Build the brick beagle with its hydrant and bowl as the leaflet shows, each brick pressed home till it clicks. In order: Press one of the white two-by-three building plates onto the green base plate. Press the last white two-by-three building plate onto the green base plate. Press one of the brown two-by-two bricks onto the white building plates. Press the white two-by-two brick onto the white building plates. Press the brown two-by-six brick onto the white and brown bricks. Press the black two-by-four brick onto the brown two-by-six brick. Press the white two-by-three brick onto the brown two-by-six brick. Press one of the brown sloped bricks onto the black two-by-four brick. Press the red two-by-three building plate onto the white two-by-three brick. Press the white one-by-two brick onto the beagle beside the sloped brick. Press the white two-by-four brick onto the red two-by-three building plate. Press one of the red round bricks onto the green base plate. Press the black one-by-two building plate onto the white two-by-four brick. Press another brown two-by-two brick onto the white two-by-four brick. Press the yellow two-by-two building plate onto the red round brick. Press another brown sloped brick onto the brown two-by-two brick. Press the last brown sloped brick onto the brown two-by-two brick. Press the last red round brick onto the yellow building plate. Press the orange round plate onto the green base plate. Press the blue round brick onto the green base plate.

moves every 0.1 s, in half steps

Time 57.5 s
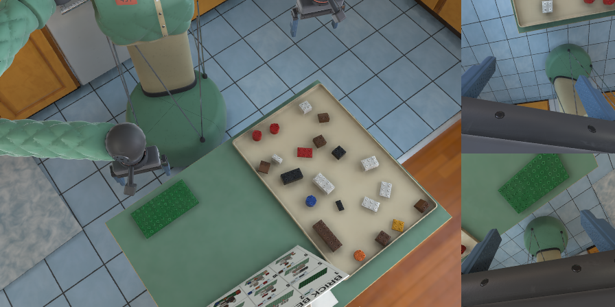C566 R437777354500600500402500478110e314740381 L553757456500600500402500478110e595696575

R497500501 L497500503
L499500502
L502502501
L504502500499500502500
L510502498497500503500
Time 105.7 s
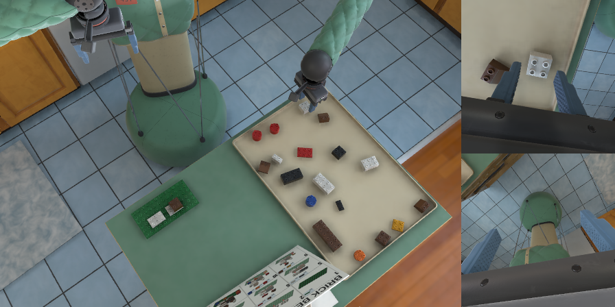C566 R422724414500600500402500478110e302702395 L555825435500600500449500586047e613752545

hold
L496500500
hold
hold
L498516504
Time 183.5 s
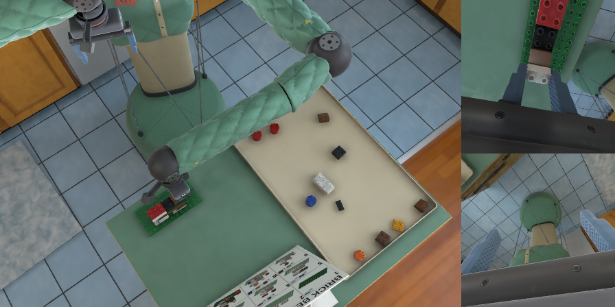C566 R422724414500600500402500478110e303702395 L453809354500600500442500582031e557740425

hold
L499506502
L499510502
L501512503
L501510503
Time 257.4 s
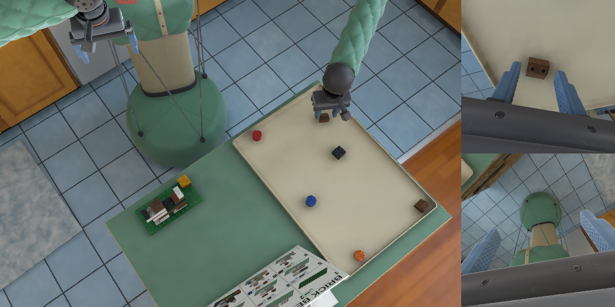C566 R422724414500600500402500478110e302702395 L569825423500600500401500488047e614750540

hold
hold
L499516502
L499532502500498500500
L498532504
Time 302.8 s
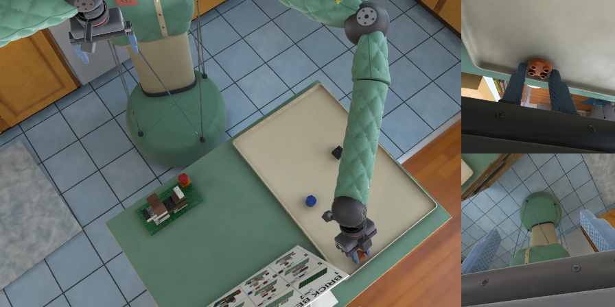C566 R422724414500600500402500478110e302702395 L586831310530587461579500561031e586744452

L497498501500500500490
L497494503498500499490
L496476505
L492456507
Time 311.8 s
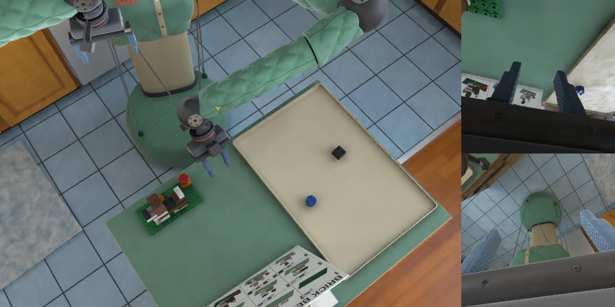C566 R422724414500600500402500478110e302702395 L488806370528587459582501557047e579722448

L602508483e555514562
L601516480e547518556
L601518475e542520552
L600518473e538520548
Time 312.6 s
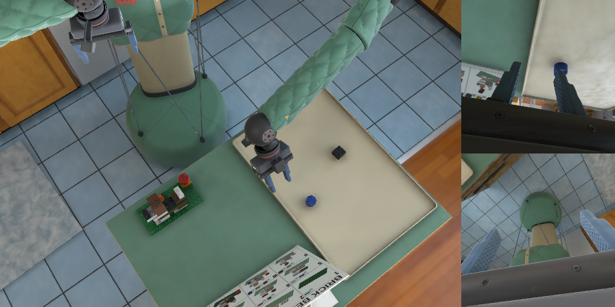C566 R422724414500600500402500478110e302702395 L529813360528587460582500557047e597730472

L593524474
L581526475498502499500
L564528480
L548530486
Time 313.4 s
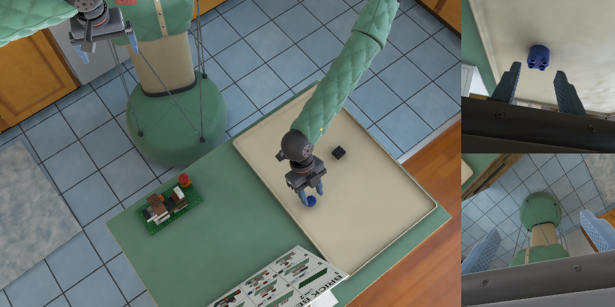C566 R422724414500600500402500478110e302702395 L553824353528587459582500557047e601736478

hold
hold
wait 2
L496500500
hold
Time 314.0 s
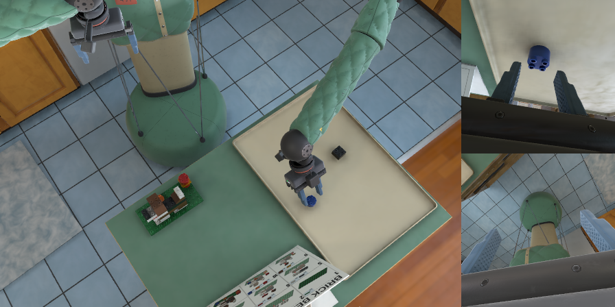C566 R422724414500600500402500478110e302702395 L553824353528587459582500557047e601736478

hold
hold
L497516503501498498500
L497532503e490508478
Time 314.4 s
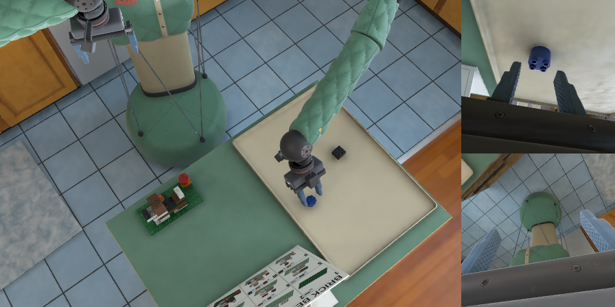C566 R422724414500600500402500478110e302702395 L553825353528587459582500557047e600737477

L497530501e491506481
L499518502
L497508503
hold
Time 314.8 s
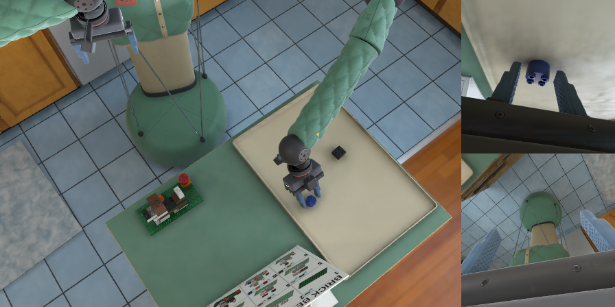C566 R422724414500600500402500478110e302702395 L553830353529587459582500557047e600738475

L497500501
hold
L499500502500500500460
L499500502500500500460
L497498501500500500460
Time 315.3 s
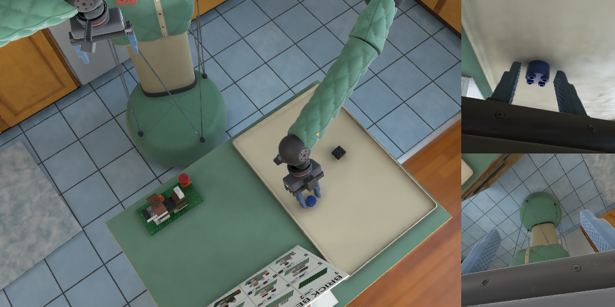C566 R422724414500600500402500478110e302702395 L553830353529587459582500557039e600738475

L497498501500500500461
hold
hold
L497496503
L497478503
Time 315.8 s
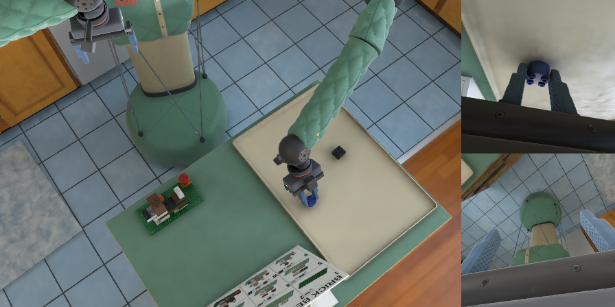C566 R422724414500600500402500478110e302702395 L553830353529587459582500557030e600738475

L491456505
L469444515
L444448527
L422458537e489478482
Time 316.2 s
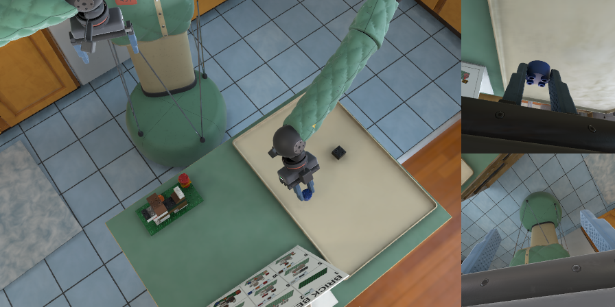C566 R422724414500600500402500478110e302702395 L547820355529587459582500557030e600734477

L406468543e484476473
L397478548e479482464
L397486548e475488458
L398488546e471488452
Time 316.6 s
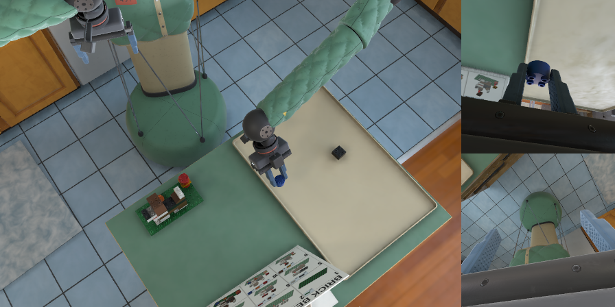C566 R422724414500600500402500478110e302702395 L528814364529587459582500557030e597730471

L399490544e468488448
L396490541e463488442
L394492536e453490433
L391494528e444488424
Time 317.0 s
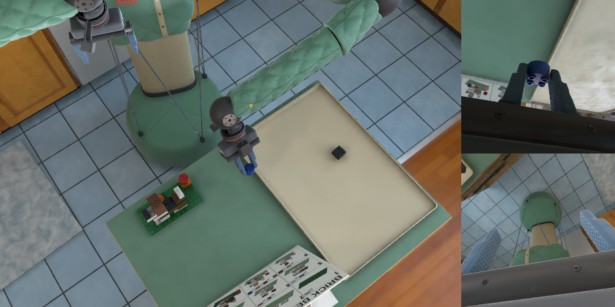C566 R422724414500600500402500478110e302702395 L503812373529587459582500557030e589727460

L391498519e438492419
L387498508e428496412
L386500499e421500412
L390504492e415500416
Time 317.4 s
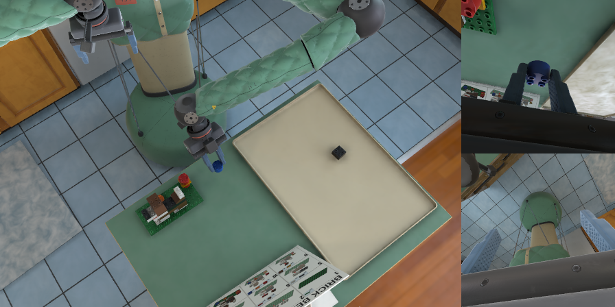C566 R422724414500600500402500478110e302702395 L480811375529587459582499558030e575725442

L389506483e410502418
L393508474e406506422
L395510466
L397512460
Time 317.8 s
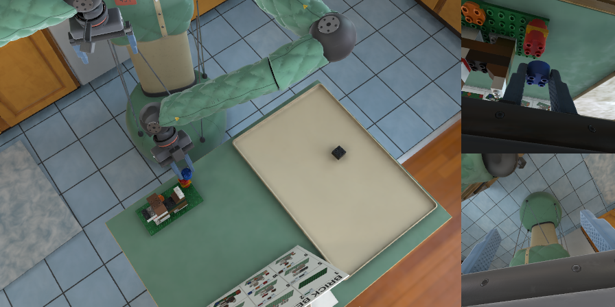C566 R422724414500600500402500478110e303702395 L456813369529587460582499558030e554726425

L401512457
L400516455
L402516454e407520449
L409520454e406518455
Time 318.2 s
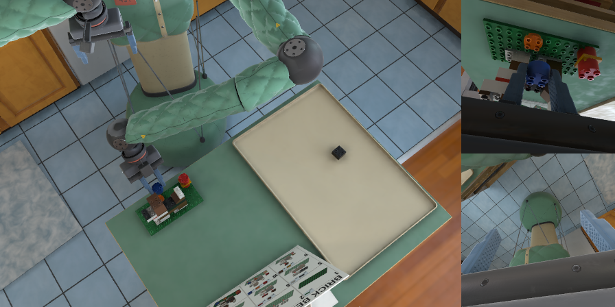C566 R422724414500600500402500478110e302702395 L438816360529587460582499558030e534730412

L419526455497502501500
L447534461
L474536466
L495534478
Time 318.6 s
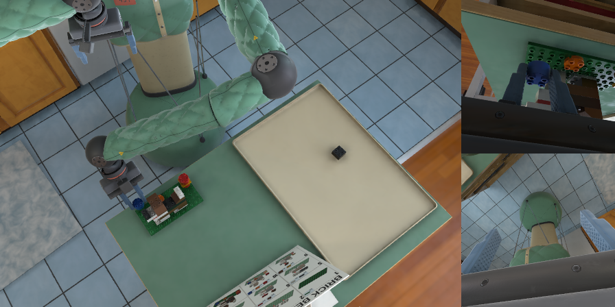C566 R422724414500600500402500478110e303702395 L422823349529587459582499557030e520735406

L505526489
L506518496
L503512499
hold
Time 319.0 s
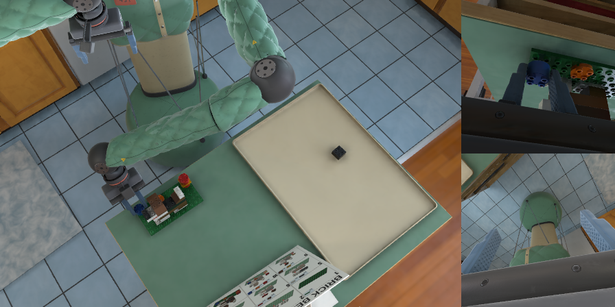C566 R422724414500600500402500478110e303702395 L423827347529587459582500557030e520738406

hold
hold
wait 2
L503500503
L505500504
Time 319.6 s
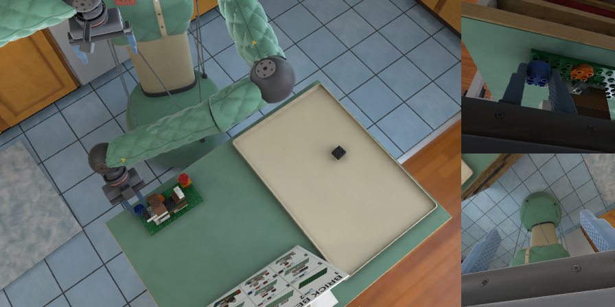C566 R422724414500600500402500478110e303702395 L423827347529587459582500557030e520738406

L505500504
hold
hold
L502506501
L503510499
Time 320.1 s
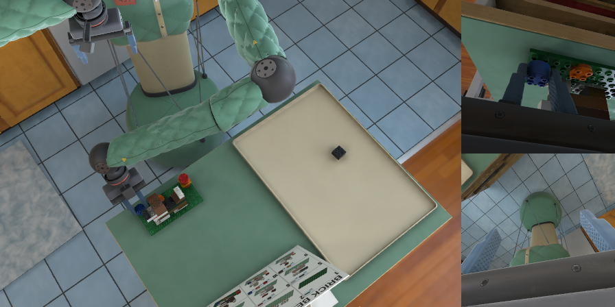C566 R422724414500600500402500478110e303702395 L423827347529587459582500557030e520738406

L502508501
L501506503
L501506503
hold
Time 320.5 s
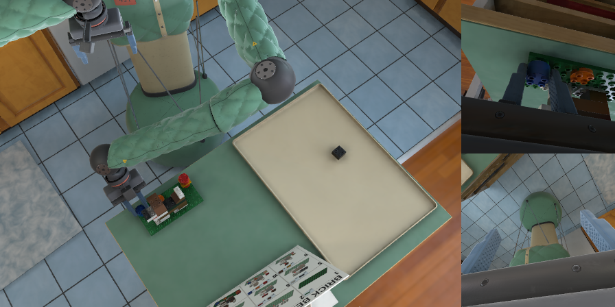C566 R422724414500600500402500478110e303702395 L423829347529587459582500557030e520739406

L501502503
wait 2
L501508503
L501512503
L501514503
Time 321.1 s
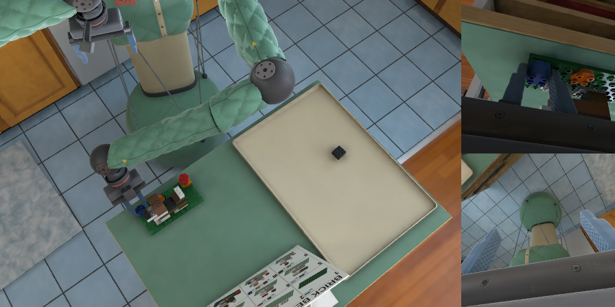C566 R422724414500600500402500478110e303702395 L423829347529586459582500557030e520739406

L501516503
L501512503
hold
L501506503
L501500503
hold
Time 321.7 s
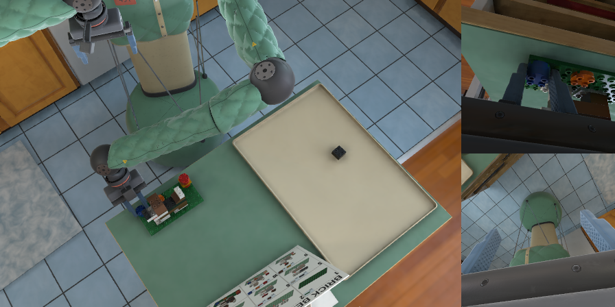C566 R422725414500600500402500478110e303702395 L423830347529586459582500557030e520740406

hold
hold
L501498503
L501498503500500500511
hold
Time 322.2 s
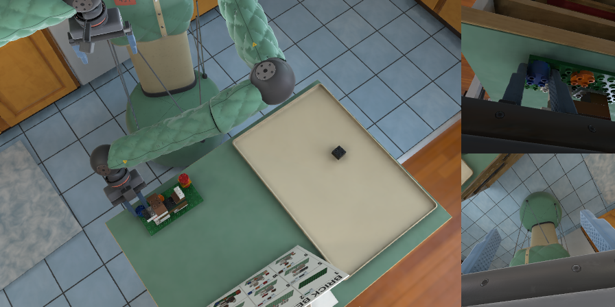C566 R422724414500600500402500478110e303702395 L423830347529587459582500557030e520740406

hold
hold
L501496503
L495480511
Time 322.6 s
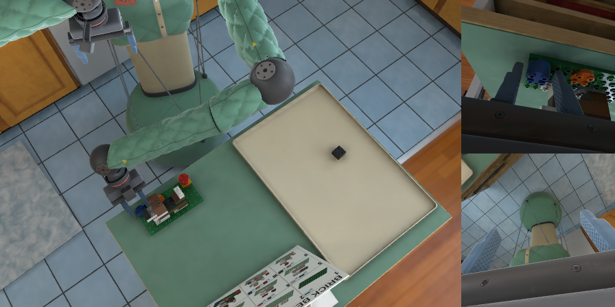C566 R422724414500600500402500478110e303702395 L423829347529586459582500557041e520739406

L486458520e491474500
L478438525
L471422526
L466410526
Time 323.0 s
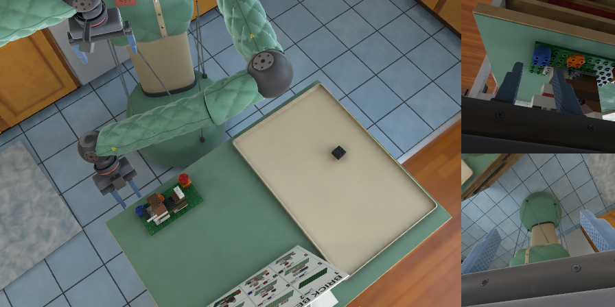C566 R422724414500600500402500478110e303702395 L417815352529586459582500557041e518732406

L463404523
L467412520e473452501
L470426517
L476440513
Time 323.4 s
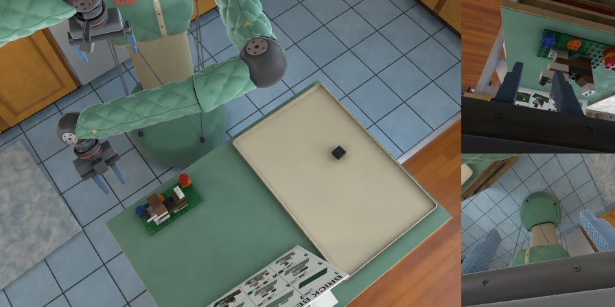C566 R422724414500600500402500478110e303702395 L411798355529586459582500557041e514721407

L482456510
L492476507
hold
L501500503
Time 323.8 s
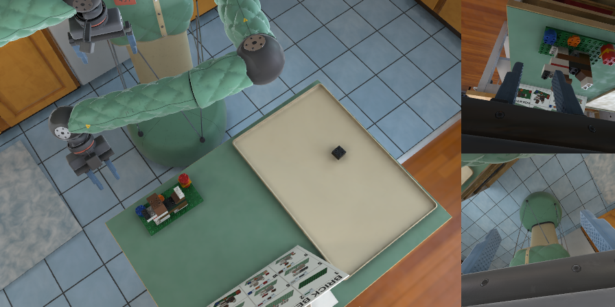C566 R422724414500600500402500478110e303702395 L408792356529586459582500557041e512718407

hold
hold
hold
hold
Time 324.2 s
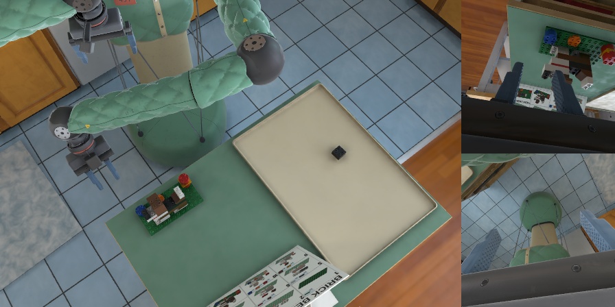C566 R422724414500600500402500478110e303702395 L408792356529586459582500557041e512718407

hold
hold
hold
hold
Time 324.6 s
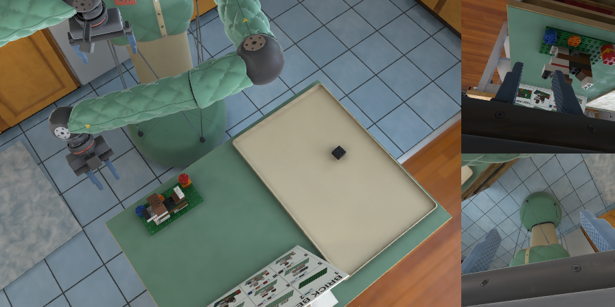C566 R422724414500600500402500478110e303702395 L408792356529586459582500557041e512718407

done
